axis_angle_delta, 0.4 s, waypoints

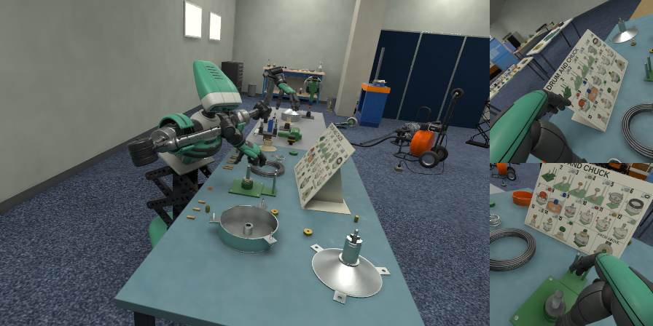R 493 -133 136, -24 31 -92, 79 61 0, 93, tips 15 -9 124, 23 99 126, 7 99 125, -10 40 66, -21 39 60. L 417 303 311, 12 -12 -98, -97 20 -14, 96, tips 15 12 123, 21 -106 124, 4 -106 125, -13 -107 122, -28 -104 102. Base. Camera 1116 -1122 598, -51 78 -37, 82 57 8

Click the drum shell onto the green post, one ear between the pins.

right position: 5.5 -7.7 -0.2; rotation: -0.62 -0.15 -0.77 10.2; gripper: 6.3; thumb: 0.0 1.4 0.1; index: 0.0 -1.8 0.0; middle: 0.0 -2.0 0.0; ring: 0.0 0.0 0.0; little: 0.0 0.0 0.0
left position: 0.0 0.0 0.0; rotation: 0.20 -0.03 0.98 0.6
base: 0.0 0.0 0.0
